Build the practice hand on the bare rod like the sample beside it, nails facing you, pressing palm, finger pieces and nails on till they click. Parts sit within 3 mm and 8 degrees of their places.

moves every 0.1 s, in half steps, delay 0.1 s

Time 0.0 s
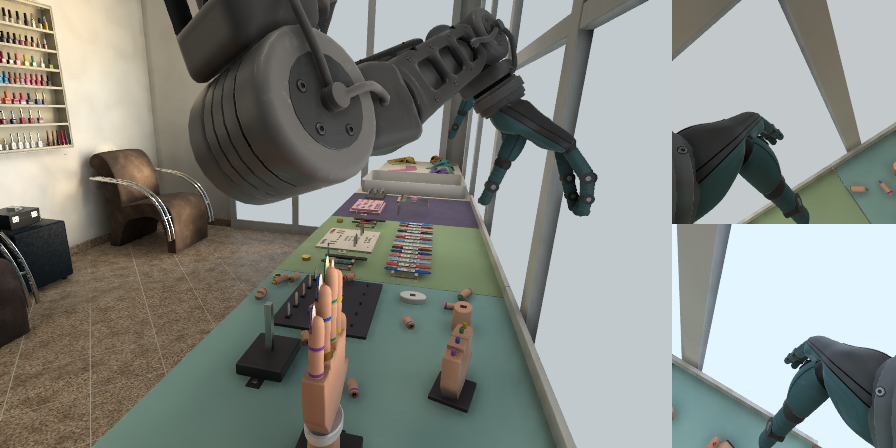C516 R574530385500600500597500476096t515488623i521606624m504606625r487607622e496504320 L585514483499600500403499523096t515512623i521394624m504394625r487393622e477491500

hold
R500494500 L500494500
R500480500e500482500 L500480500e500482500
R500466502e500464500 L500468500e500464498
R500464502e500458500 L500464500e498458498
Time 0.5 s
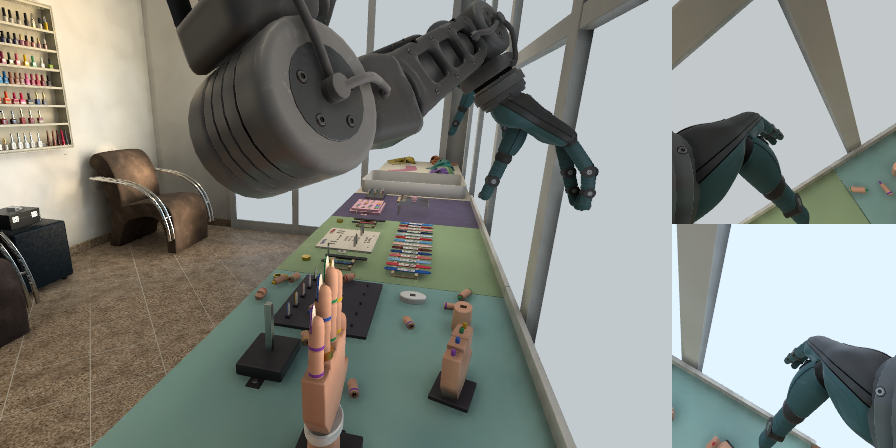C516 R574527385500600500597500476096t515488623i521606624m504606625r487607622e497503320 L585511483500600500403500523096t515512623i521394624m504394625r487393622e477490500

R500476500e498470500 L500474500e498470500
R500488498
hold
R500500500
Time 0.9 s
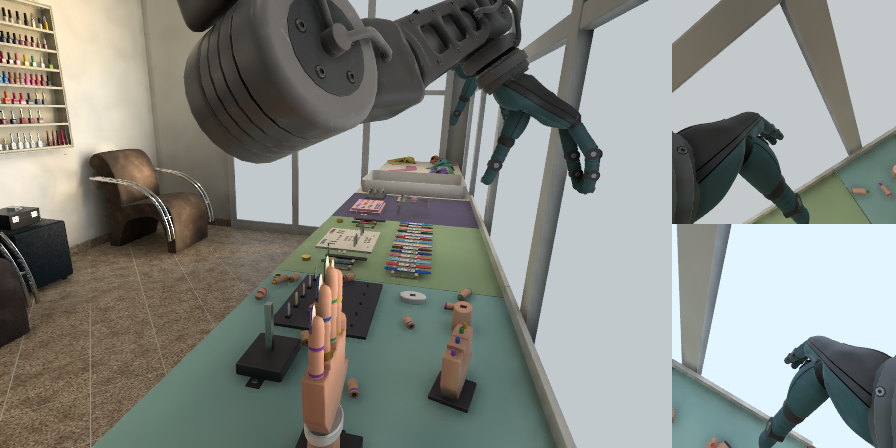C516 R574523385500600500597500476096t515488623i521606624m504606625r487607622e496497320 L585507483499600500403499523096t515512623i521394624m504394625r487393622e477483500

hold
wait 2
L500506492500504500500
L503518475498512498500
L504532452495522497500
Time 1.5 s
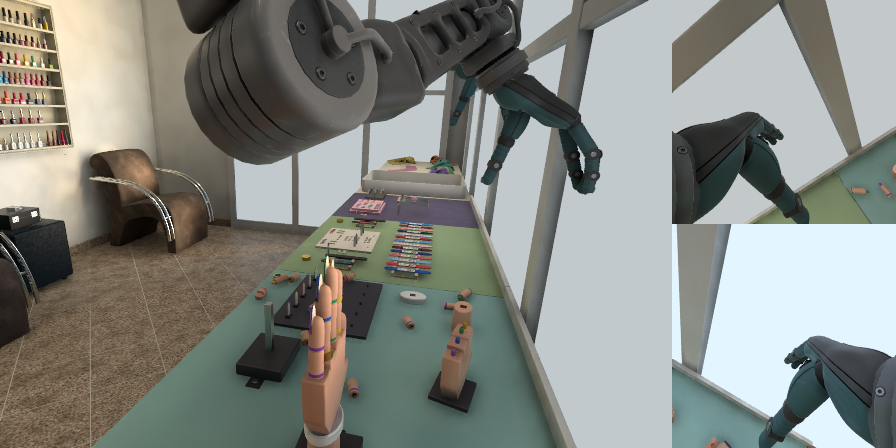C516 R574523385500600500597500476096t515488623i521606624m504606625r487607622e496497320 L585507483499600500403499525096t515512623i521394624m504394625r487393622e477484500

L504546430493532495500
L499558408492540493500
L493566389490544492500
L484572375487548488500
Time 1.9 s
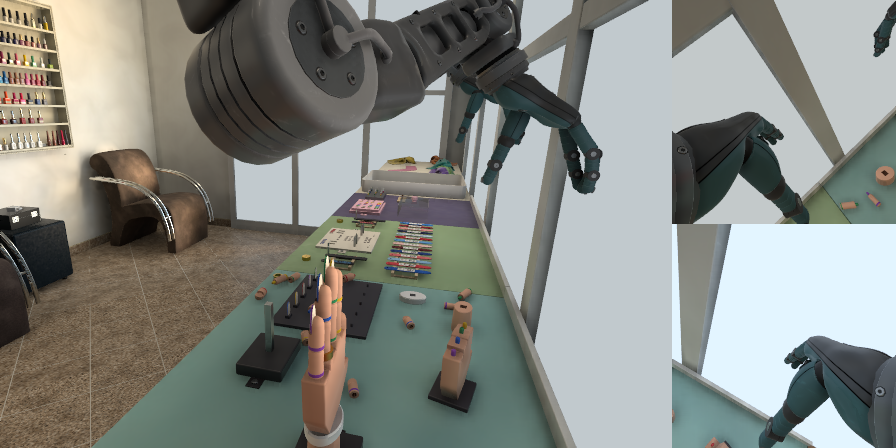C516 R574523385500600500597500476096t515488623i521606624m504606625r487607622e496497320 L586517468502600496411504546096t515512623i521394624m504394625r487393622e478484500

L473574369485548487500
L460572367485546487500
L453566371485542485500
L447558380487536484500
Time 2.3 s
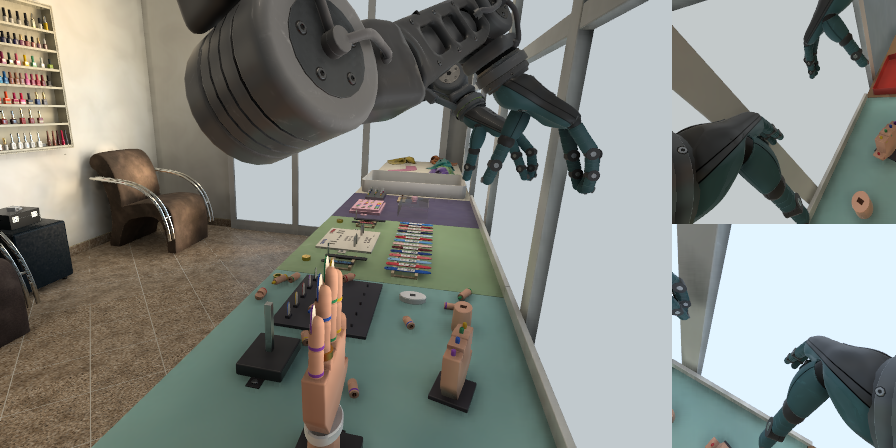C516 R574523385500600500597500476096t515488623i521606624m504606625r487607622e496497320 L581533439508598484433517573096t515512623i521394624m504394625r487393622e480486497

L443550393487530486500e500506492
L447540411489524488500e501502496
L456532436492518491500e502502498
L466522456495512495500e500502498
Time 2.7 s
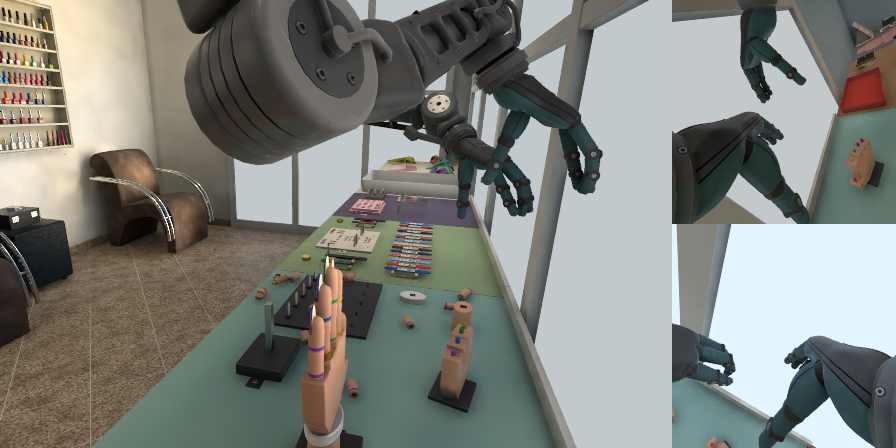C516 R574523385500600500597500476096t515488623i521606624m504606625r487607622e496497320 L569544415513595473455530584096t515512623i521394624m504394625r487393622e480488495

L481510477497506496500
L494502493
hold
hold
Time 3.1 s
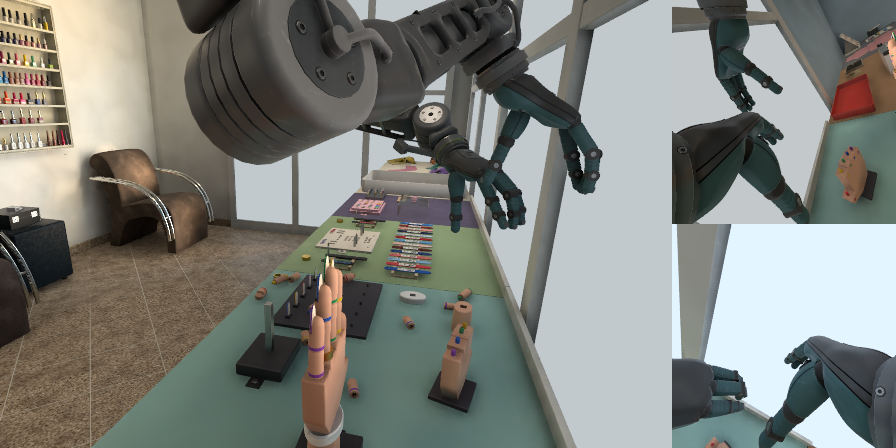C516 R574523385500600500597500476096t515488623i521606624m504606625r487607622e496497320 L565547409514594470460533586096t515512623i521394624m504394625r487393622e480488495

hold
B500500501
B500500505
B500500510
B500500514
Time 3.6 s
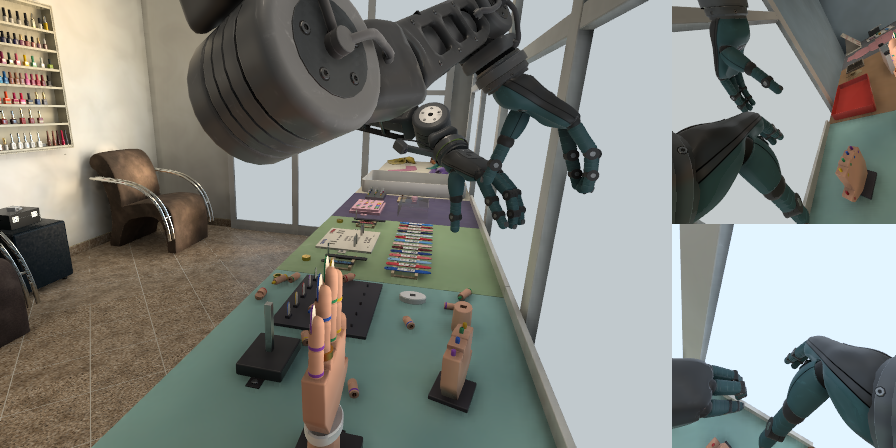C516 R574523386500600500597500477096t515488623i521606624m504606625r487607622e497497320 L565547410514594470459533585096t515512623i521394624m504394625r487393622e479488495

B500500518
B500500523
B500500528
B500499532
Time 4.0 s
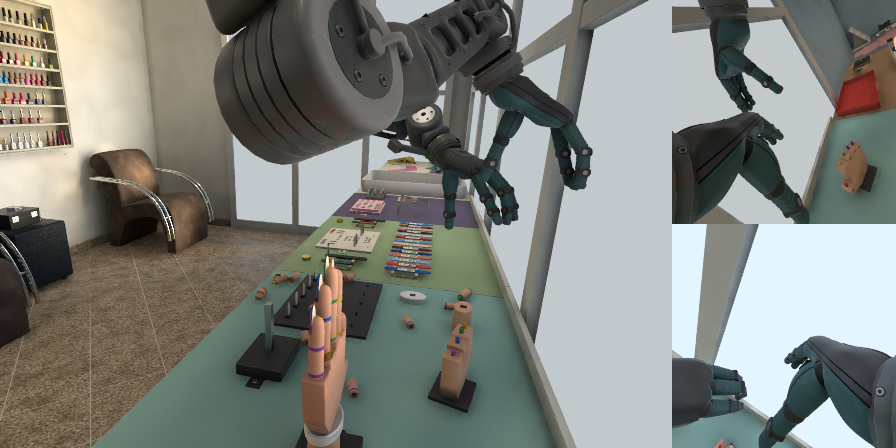C516 R574523392500600500599500483096t515488623i521606624m504606625r487607622e501497321 L564547415516594471454533583096t515512623i521394624m504394625r487393622e474488495

B500499535
B500500539
B500500544
B500500548
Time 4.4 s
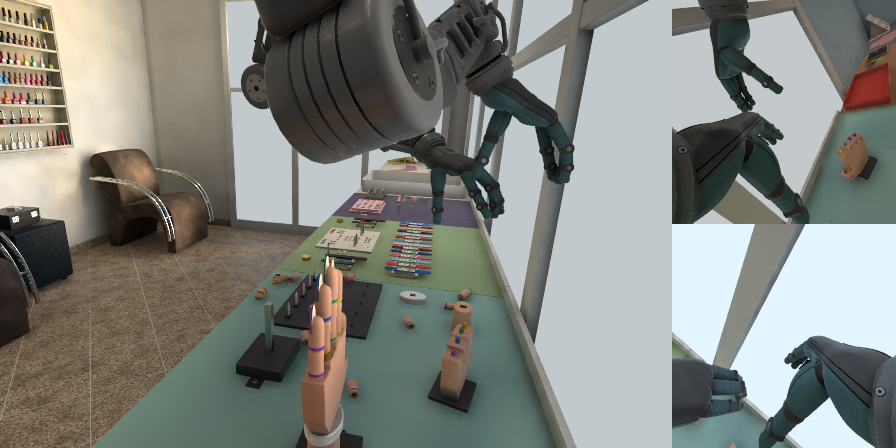C516 R574523403500600500600500494096t515488623i521606624m504606625r487607622e509497324 L561547425519594473445533577096t515512623i521394624m504394625r487393622e463488494

B500499551
B500499555
B500499559
B499499562
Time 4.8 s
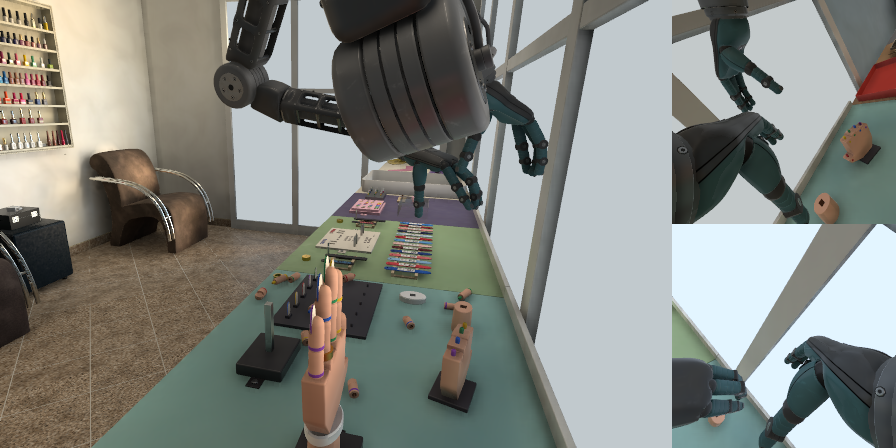C516 R572523418500600500599500510096t515488623i521606624m504606625r487607622e520497329 L555547438523594476434533567096t515512623i521394624m504394625r487393622e448488490

B499499564
B500499567
B500499570
B499499573
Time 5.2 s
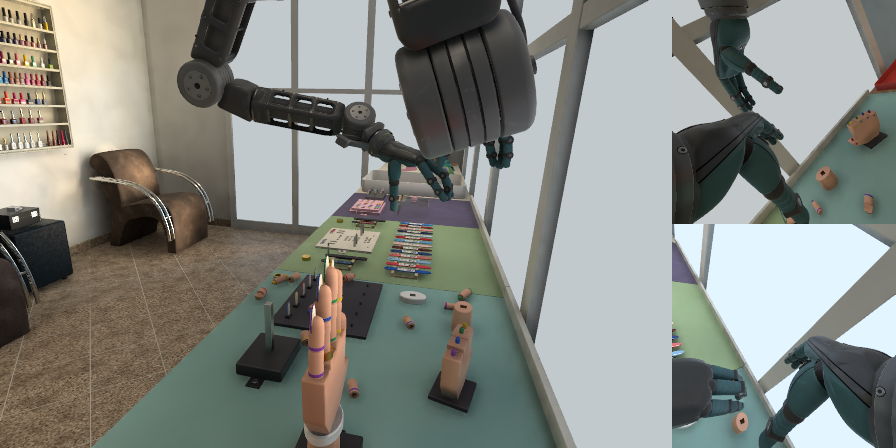C516 R566523436500600500595500530096t515488623i521606624m504606625r487607622e532497339 L545547452528594482422533552096t515512623i521394624m504394625r487393622e430488482

B499499575
B500499578
B499499580
B499499581
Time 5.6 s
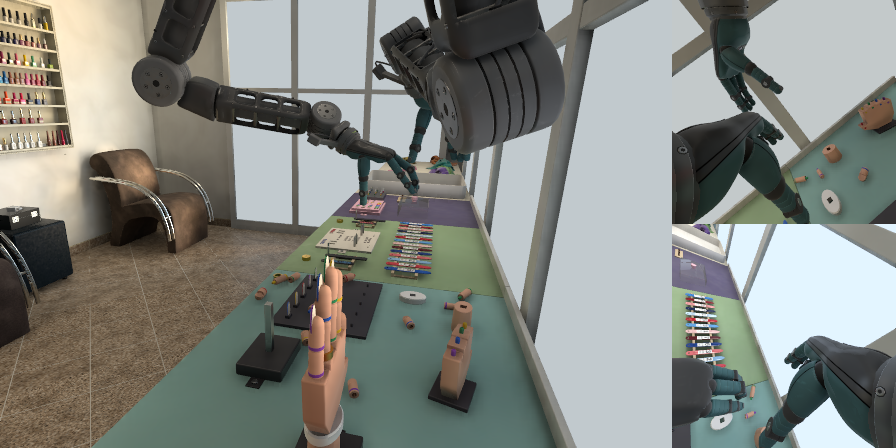C516 R554523455500600500586500551096t515488623i521606624m504606625r487607622e543497352 L530547466531594488412533533096t515512623i521394624m504394625r487393622e412488469

B499499582
B498499583
B498499585
B499499586
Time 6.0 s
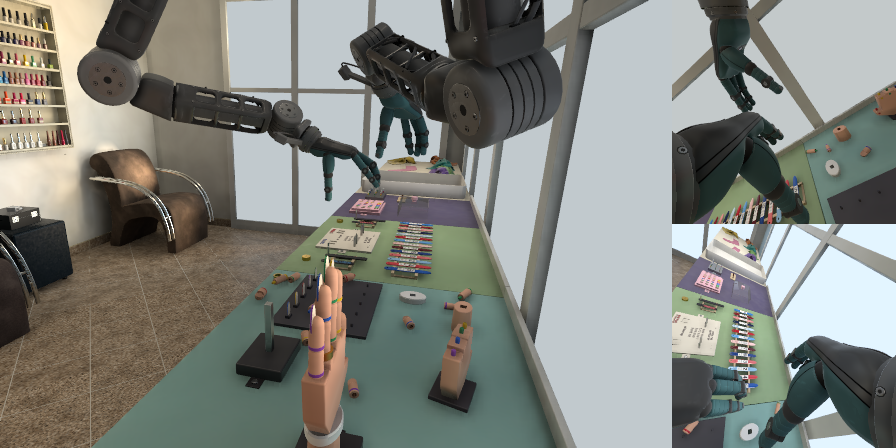C516 R535523472500600500570500571096t515488623i521606624m504606625r487607622e552497370 L510547477533594497406533510096t515512623i521394624m504394625r487393622e395488450

B499499586
B498499586
B498499587
B498499587
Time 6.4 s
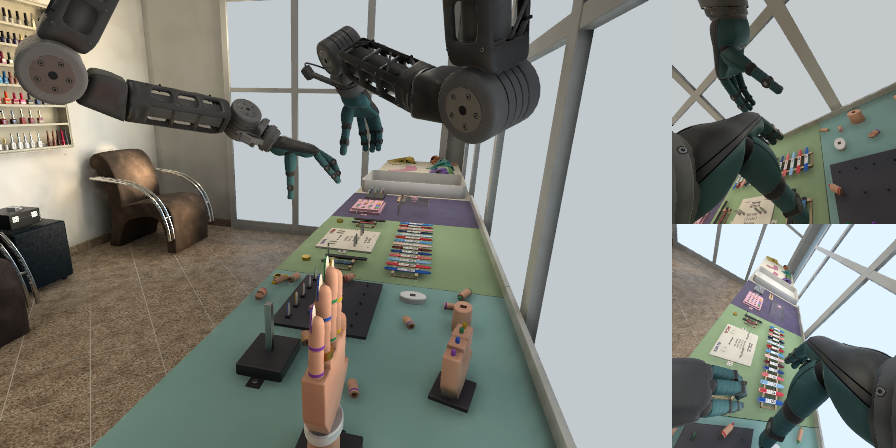C516 R513523484500600500549500587096t515488623i521606624m504606625r487607622e555497390 L487547482533594505407533485096t515512623i521394624m504394625r487393622e383488426

B498500586
B498500585
B498499584
B498500583
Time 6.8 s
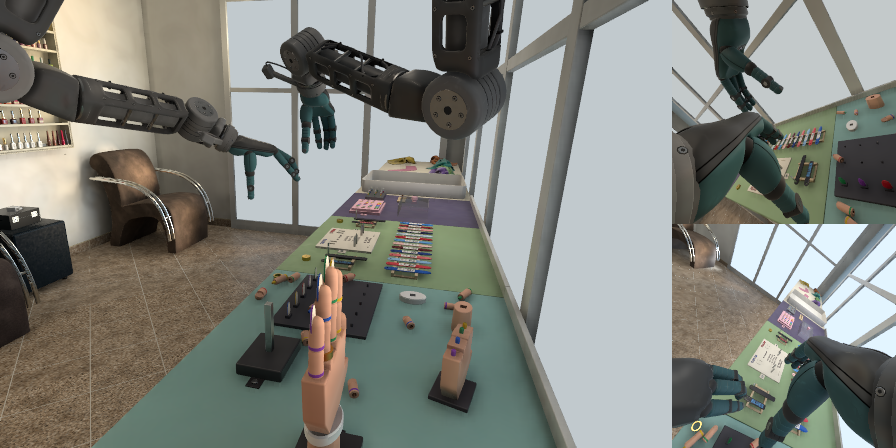C516 R488523490500600500525500597096t515488623i521606624m504606625r487607622e554497410 L464547481530594514414533461096t515512623i521394624m504394625r487393622e378488400

B499501582
B499500581
B498500579
B498500577
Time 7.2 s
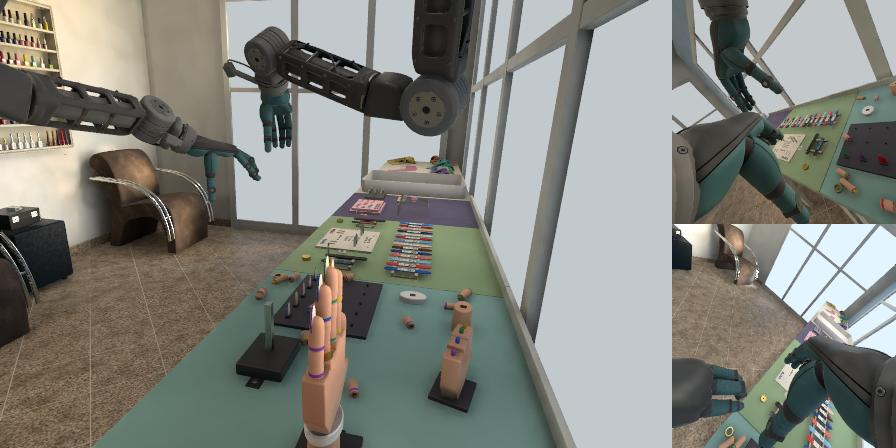C516 R463523489500600500500500600096t515488623i521606624m504606625r487607622e547497428 L442547475526594521427533441096t515512623i521394624m504394625r487393622e379488375

B499500575
B499501572
L500500500 B499501570
B499500567
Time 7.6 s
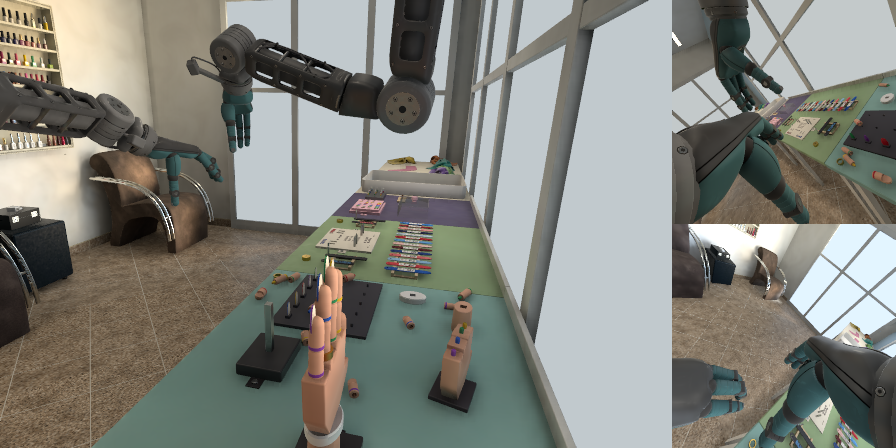C516 R442523483500600500477500597096t515488623i521606624m504606625r487607622e537497443 L424547464520594526442533426096t515512623i521394624m504394625r487393622e386488352

B499500564
B499500561
B499500558
B500501554
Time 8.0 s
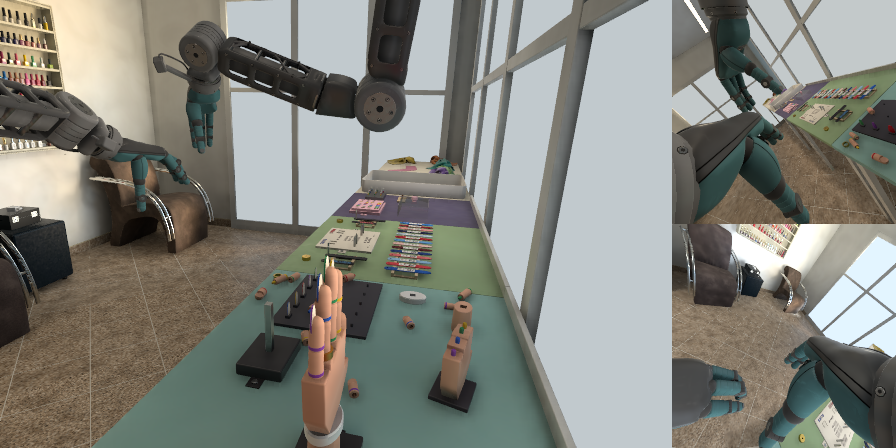C516 R425523474500600500459500591096t515488623i521606624m504606625r487607622e525497453 L411547453515594530457533416096t515512623i521394624m504394625r487393622e395488335

B500501550
B499500546
B499500543
B500500539
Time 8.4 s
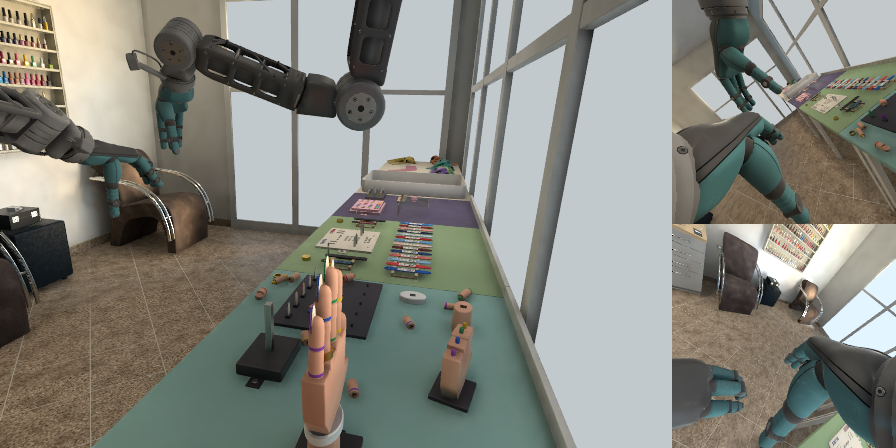C516 R413523466500600500446500584096t515488623i521606624m504606625r487607622e515497460 L403547442510594532470533410096t515512623i521394624m504394625r487393622e405488323

B500500535
B500500530
B500501526
B500500522
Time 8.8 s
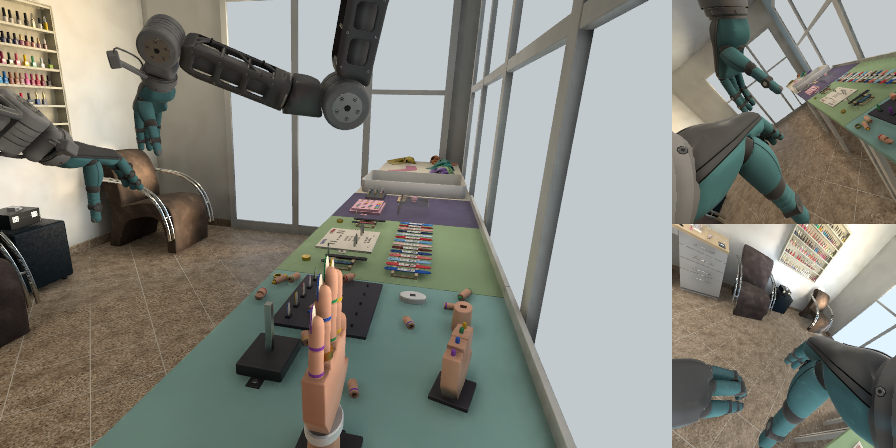C516 R405523459500600500438500578096t515488623i521606624m504606625r487607622e507497464 L398547434507594532480533408096t515512623i521394624m504394625r487393622e413488315

B500500518
B500500513
B500500508
B500500504
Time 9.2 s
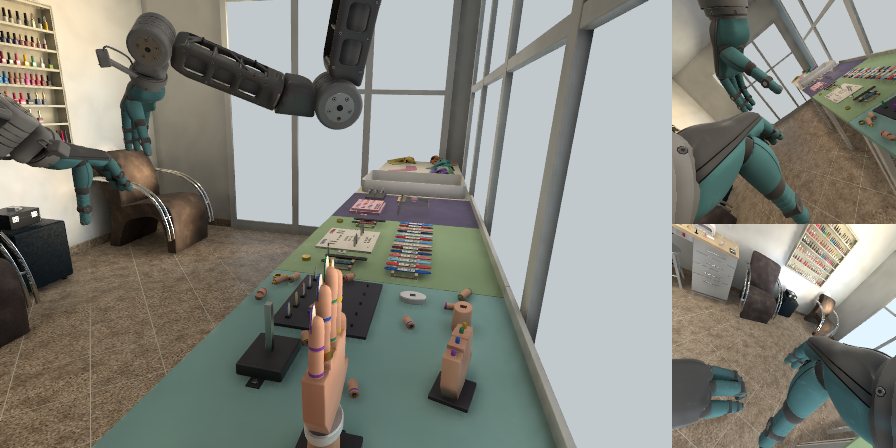C516 R402523455500600500434500575096t515488623i521606624m504606625r487607622e503497465 L396547430505594533484533407096t515512623i521394624m504394625r487393622e417488312

hold
hold
hold
hold
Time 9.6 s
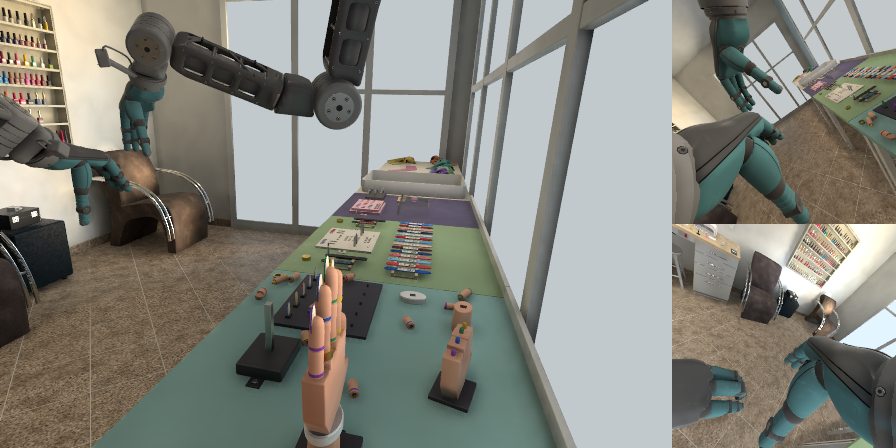C516 R402523455500600500433500575096t515488623i521606624m504606625r487607622e503497465 L396547430505594533485533407096t515512623i521394624m504394625r487393622e418488311

hold
Ri501500500r500487501
Ri502500500m501500500r500460494
Rm502500500r502439468
Ri502500500m502500500r503449451
Rr503475452
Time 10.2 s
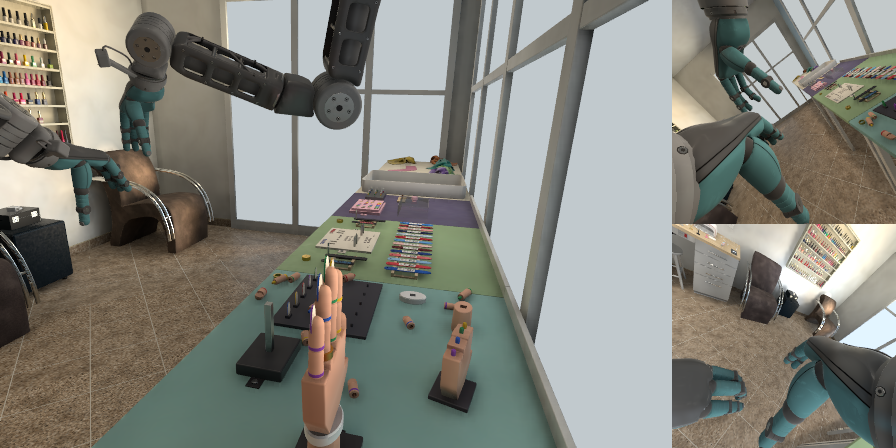C516 R402523455500600500433500575096t515488623i523605624m505606625r487565614e503497465 L396547430505594533485533407096t515512623i521394624m504394625r487393622e418488311

hold
Rr500500491
Rt500502501i500497501m500498500r500500498
R520506496500506500500t500512501i500485501m500488500r500500499
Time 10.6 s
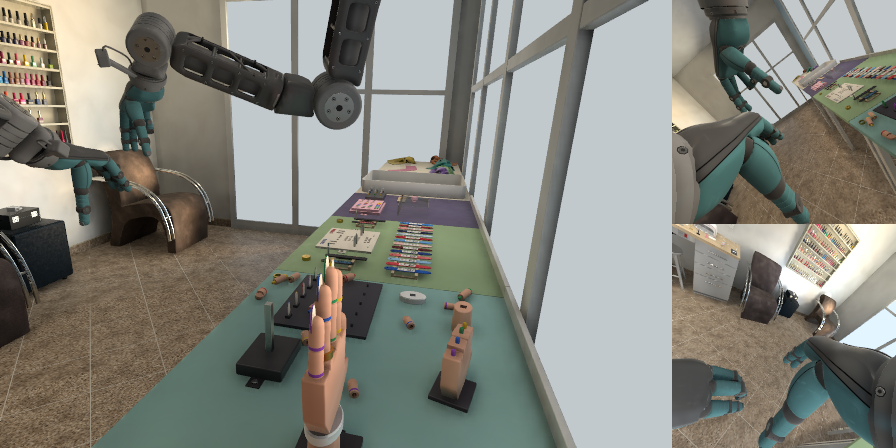C516 R402523455500600500433500575096t515488623i524605624m506606625r490540567e503497465 L396547430505594533485533407096t515512623i521394624m504394625r487393622e418488311

R549516492500514500500
R583526487500520500500t500513501i500489500m500488500
R607532484500522500500t500505500i500502499m500498500
R619536481500522500500t500509501i500497500m500495500r500500499e602500491
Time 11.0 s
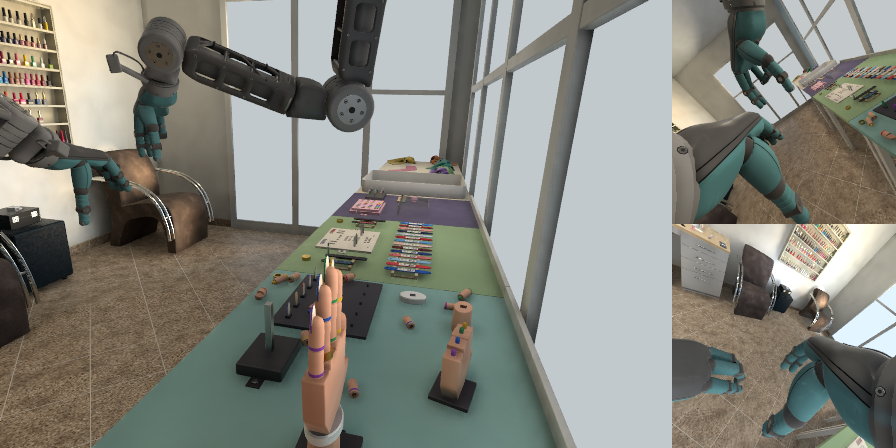C516 R412526453499600500440500580077t515500624i524590626m506594625r490540566e511498463 L396547430505594533485533407096t515512623i521394624m504394625r487393622e418488311

R623538481500522498500t500505500i500496500m500495500r499500500e605490493
R623538483500522498500r500500501e606482490
R625538480500522500500t500499500i500499500m500499500r500500501e606474490
R625538480500522500500t500510499i499494500m500494499r500500498e603468493
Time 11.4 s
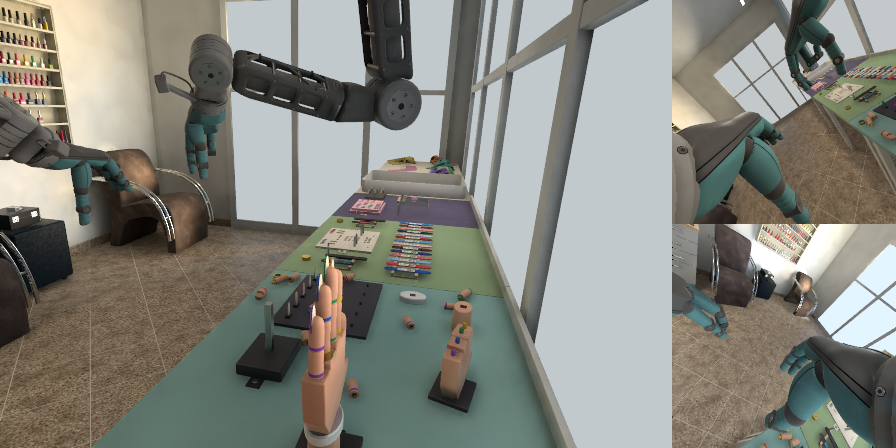C516 R438534449499600500455500589065t515507625i524587625m506589625r490540566e534496461 L396547430505594533485533407096t515512623i521394624m504394625r487393622e418488311

R623538481500520498500t500501500i500499500m500499500r500500499e595460497
R623538481502520498500t500510499i500494500m500494499r500500498e589452498
R623538481502520500500t500495500i500502500m500501501r500500501e582448499
R623540481500520500500i500502500m500501500e574446503
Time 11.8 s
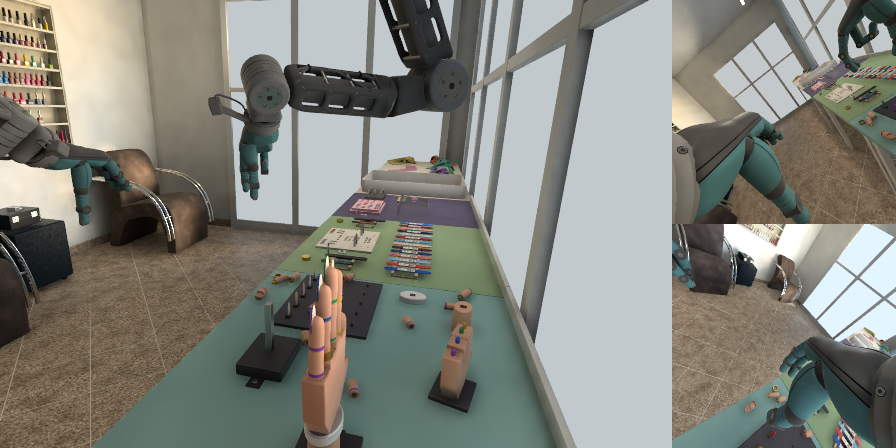C516 R465542445499600500469500595058t515512625i524584626m506585625r490540565e556488460 L396547430505594533485533407096t515512623i521394624m504394625r487393622e418488311

R623538483500520498500e566446505
R623538483500520498500e556446505
R623540481500520500500e548448504
R623540481500522500500e540452504
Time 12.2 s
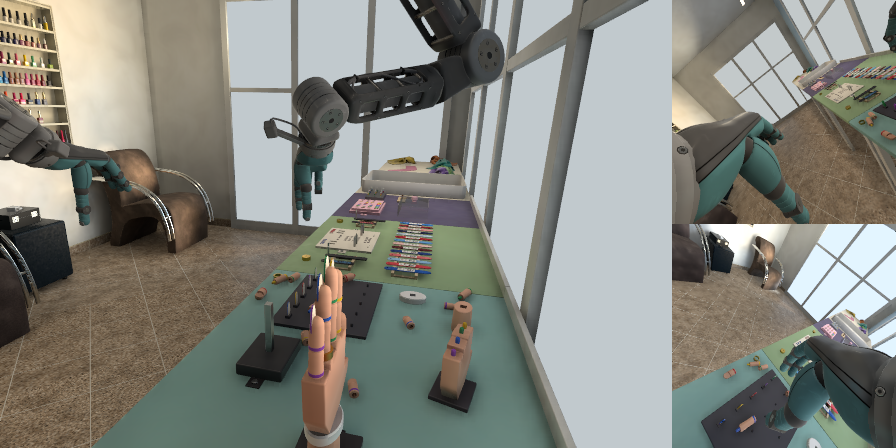C516 R492550441500600500484500599063t515508624i524586626m506586625r490540566e571475462 L396547430505594533485533407096t515512623i521394624m504394625r487393622e418488311

R623540481500522498500
R621542481500520498500
R621542481500522500500
R621542481500522500500
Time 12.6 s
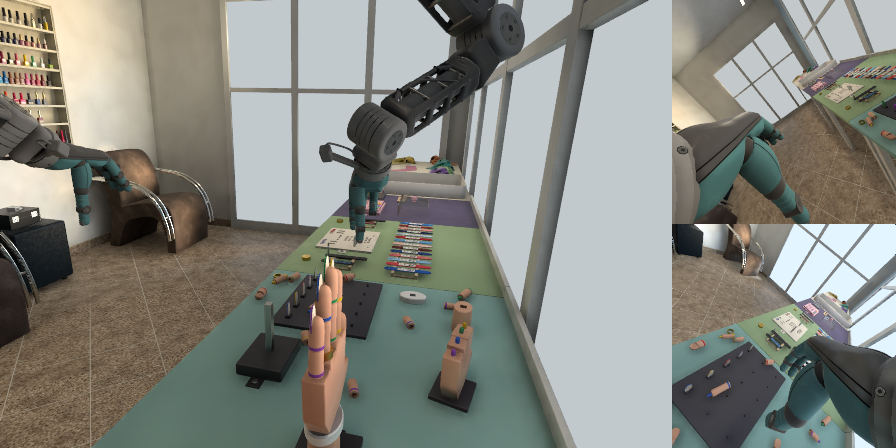C516 R519560437500600500500500600063t515508624i524586626m506586625r490540566e579466462 L396547430505594533485533407096t515512623i521394624m504394625r487393622e418488311

R621544481500522500500
R621546481500522500500
R619546481500524498500e505498487
R603544483500522498500
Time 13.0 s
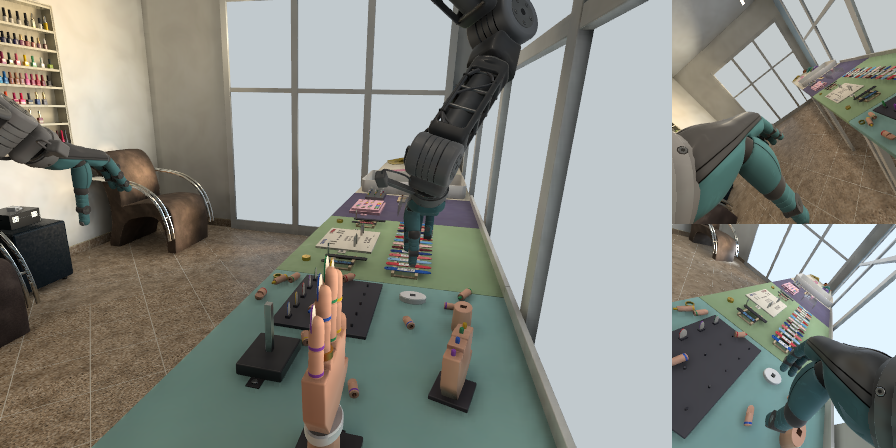C516 R546569433499600500516500599063t515508624i524586626m506586625r490540566e583461459 L396547430505594533485533407096t515512623i521394624m504394625r487393622e418488311

R581540487500518500500
R567538488500518500500e513494456
R553540491500518498500e520488428
R541544491498516498500e516492419
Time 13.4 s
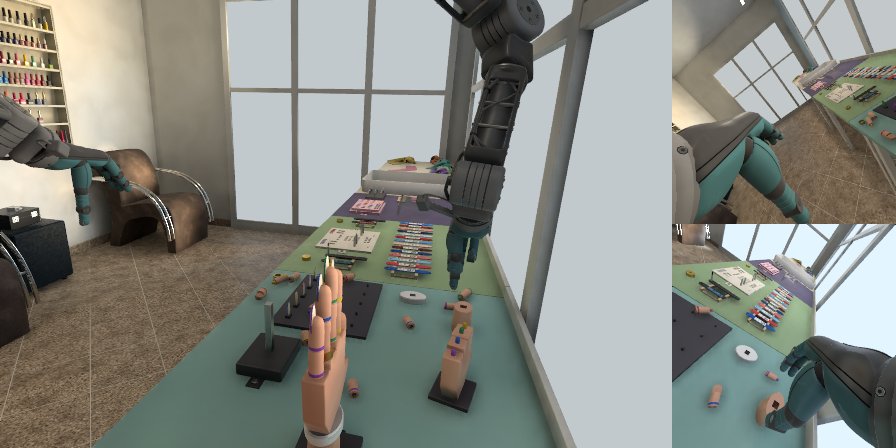C516 R565579430499600500531500595063t515508624i524586626m506586625r490540566e584461454 L396547430505594533485533407096t515512623i521394624m504394625r487393622e418488311

R524536497500510500500e506498440
R510516500
hold
hold
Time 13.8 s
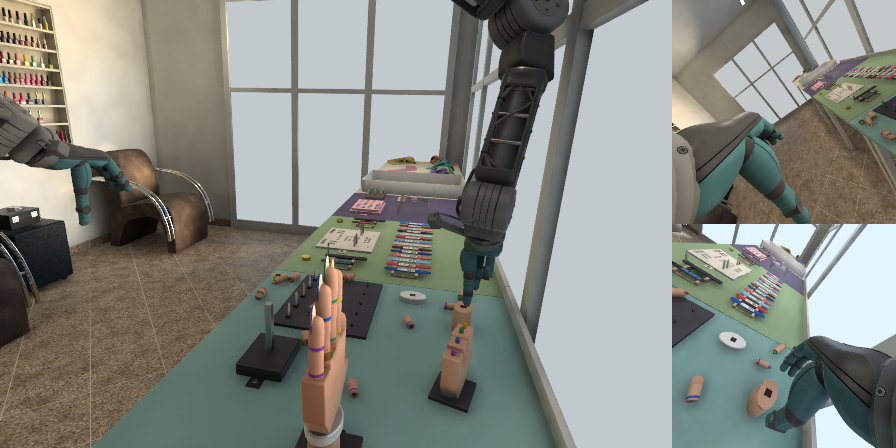C516 R572586429499600500538500592063t515508624i524586626m506586625r490540566e586460441 L396547430505594533485533407096t515512623i521394624m504394625r487393622e418488311

R498504500
R493522506500500498500
R489542508
R491548506
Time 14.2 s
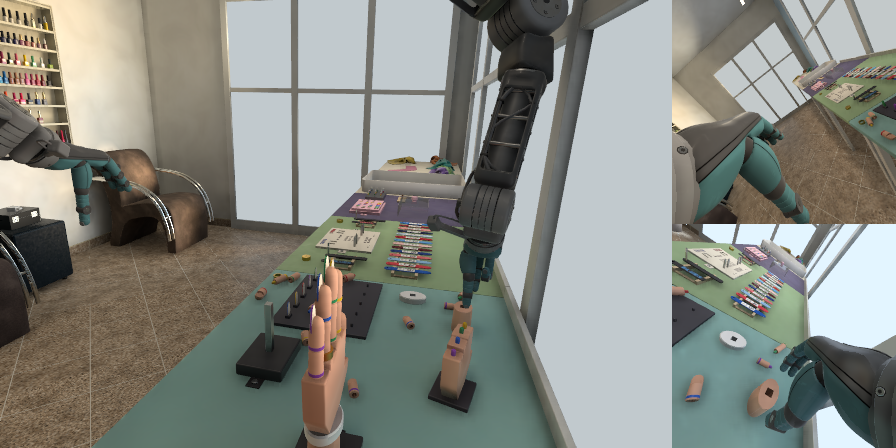C516 R571588429500600500538500592063t515508624i524586626m506586625r490540566e585462441 L396547430505594533485533407096t515512623i521394624m504394625r487393622e418488311

R496542503t500505500i500496500m500495500
R500526500
R500512500t500505500i500495500m500495500
Rt500504500i500495500m500495500
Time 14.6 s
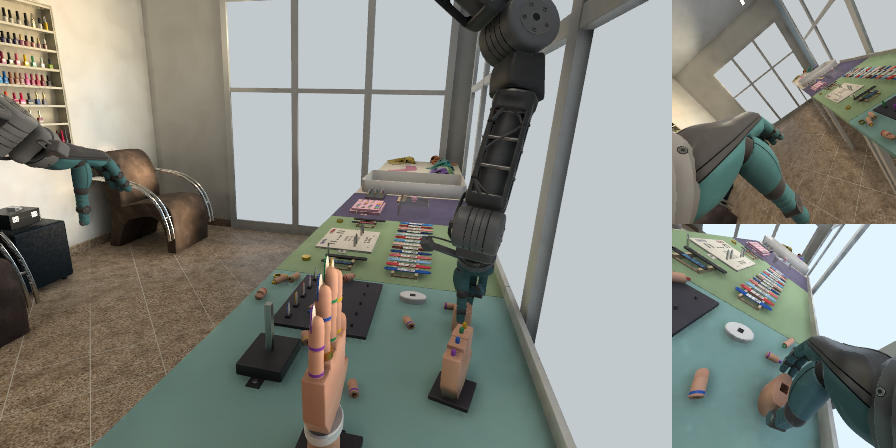C516 R570596430500600500538500592057t515511625i524583626m506583625r490540566e581468437 L396547430505594533485533407096t515512623i521394624m504394625r487393622e418488311

Rt500504500i500495500m500495500
Rt500504500i500495500m500495500
Rt500503500i500498500m500499500
Rt501513498i499495499m500496499r500500498
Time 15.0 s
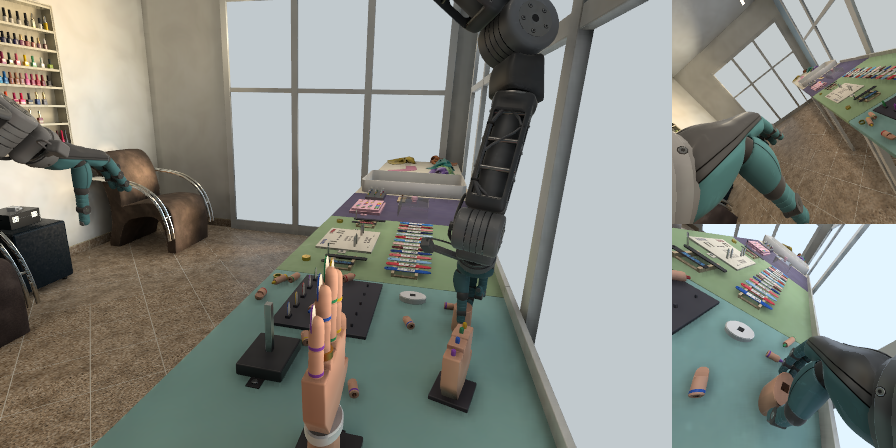C516 R570597430500600500538500592051t515512625i524579626m506578625r490540566e581468437 L396547430505594533485533407096t515512623i521394624m504394625r487393622e418488311

Rt501523496i499491499m500491498r500500497
R498496500t502525495i499488498m500489497
R491474498t501525495i499486498m500487497r500500497
R480450494500498500500i499485498m500486497r500500497
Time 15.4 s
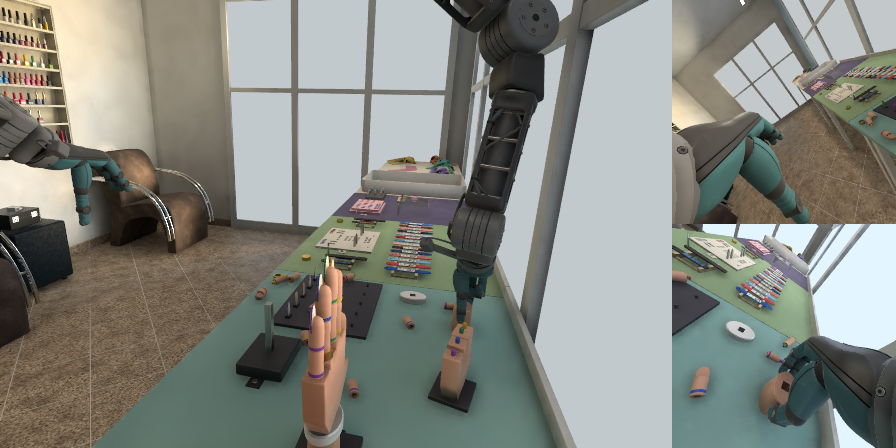C516 R570596430500600500538500592048t515516624i524579625m506578625r490540563e581468437 L396547430505594533485533407096t515512623i521394624m504394625r487393622e418488311

R451438482500496500500
R416438470500494500500t502525495m500487497r500501497
R392442463e500502488
R386448460500496500500e491514477
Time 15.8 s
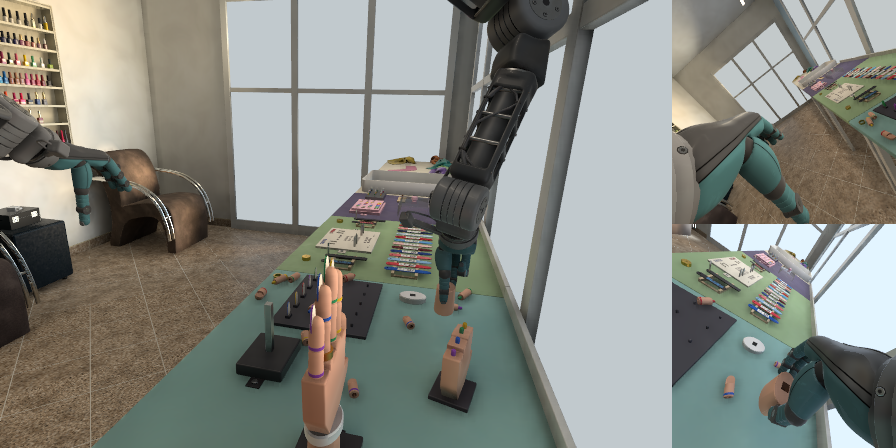C516 R556583425501600500535500594047t515515624i525578626m506577625r490541559e585463438 L396547430505594533485533407096t515512623i521394624m504394625r487393622e418488311

R384452461500494500500i498487498r500501497e483522467
R383456459
R381460459500496502500
R379464460500494502500
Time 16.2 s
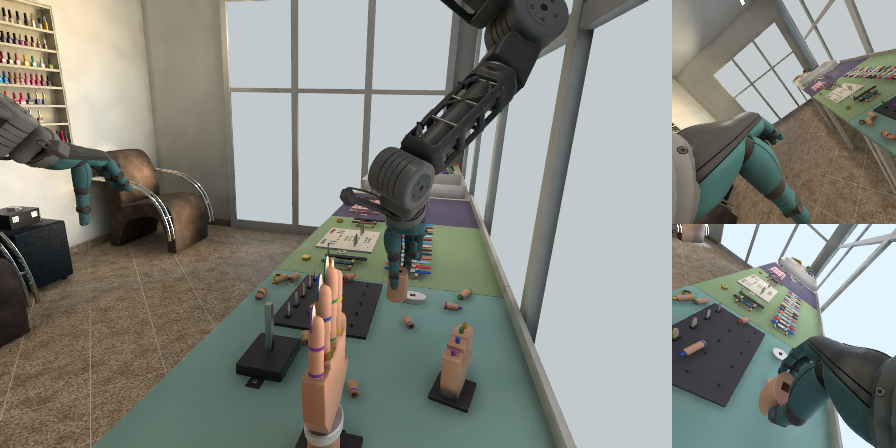C516 R531572416501600500533500594047t515515624i524578626m506577625r490542556e582467431 L396547430505594533485533407096t515512623i521394624m504394625r487393622e418488311

R379466460e452544447
R377468458500496500500
R377474458500494502500
R379480458500494502500
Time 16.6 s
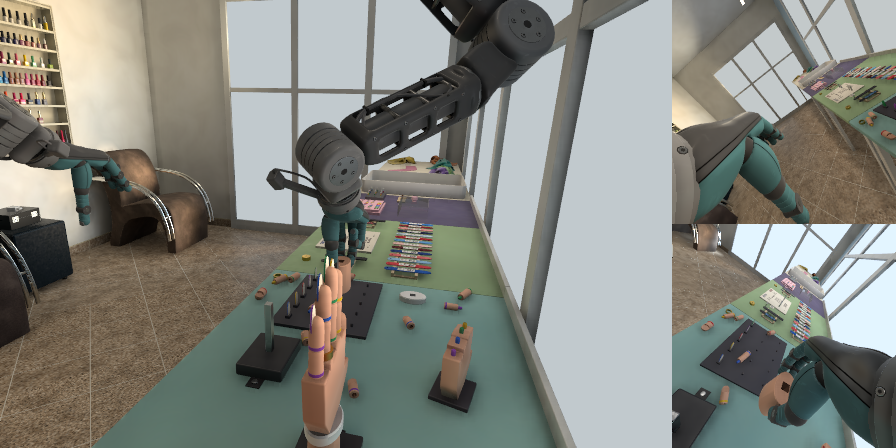C516 R504565407501600500529500596047t515515624i524578626m506577625r490542556e571476419 L396547430505594533485533407096t515512623i521394624m504394625r487393622e418488311

R386488462500494500500
R397500466500494500500e421538463
R432518477
R467532488500498502500
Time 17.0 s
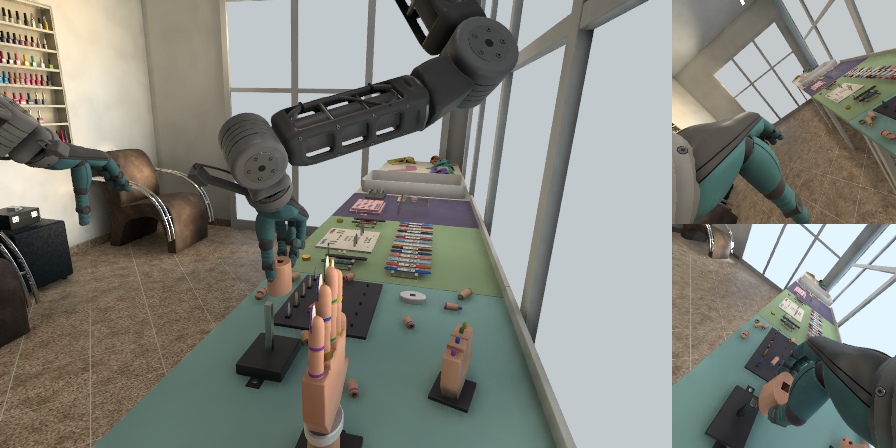C516 R480564399501600500525500597047t515515624i524578626m506577625r490542556e555484408 L396547430505594533485533407096t515512623i521394624m504394625r487393622e418488311

R493524495
R498508500
Rt503526495r500501500
hold
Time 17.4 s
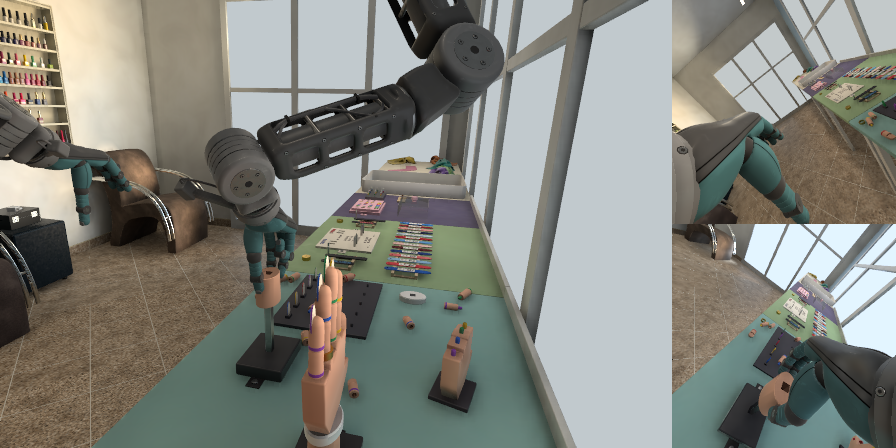C516 R478568398500600500525499597047t515515624i524578626m506577625r490542556e549487407 L396547430505594533485533407096t515512623i521394624m504394625r487393622e418488311

R502502500
R504510497
R504518497500502498500
R502530500
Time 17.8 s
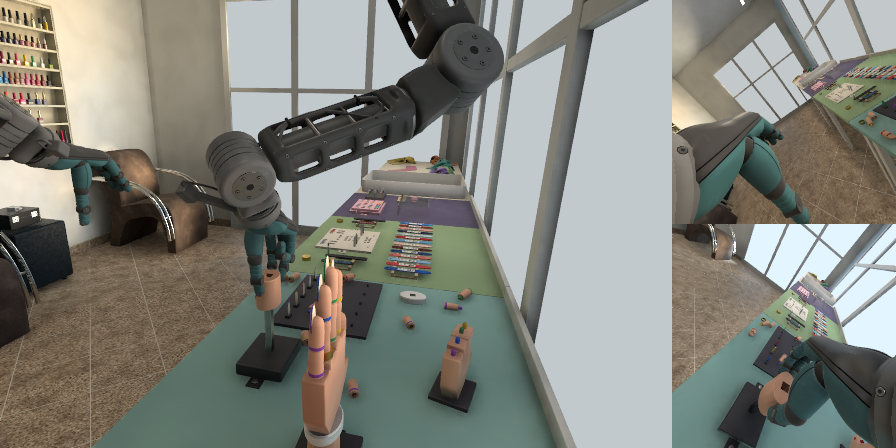C516 R479569398500600500525500597047t516515624i524578626m506577625r490543556e549487407 L396547430505594533485533407096t515512623i521394624m504394625r487393622e418488311

R500542500
R502552500
R502558500
R502558500
